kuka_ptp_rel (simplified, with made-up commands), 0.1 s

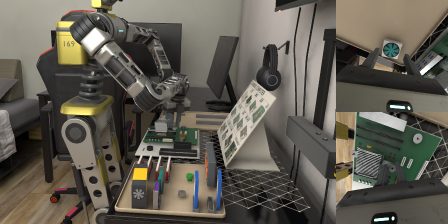R joints 43 5 -74 88 49 -89 -45, 334 76 825, -8 15 -99, 87 49 0, 20. L joints 79 69 -126 122 -123 55 -101, 280 291 814, 0 -1 -100, 24 -97 1, 67. Torso joints 477. Base. Camera 392 -1267 1228, -6 97 -25, 100 7 2

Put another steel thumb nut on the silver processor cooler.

R: PTP_REL {A1 -0.01, A2 -0.03, A3 -0.02, A4 -0.09, A5 0.00, A6 0.05, A7 -0.03}
R: GRIP(0.4)
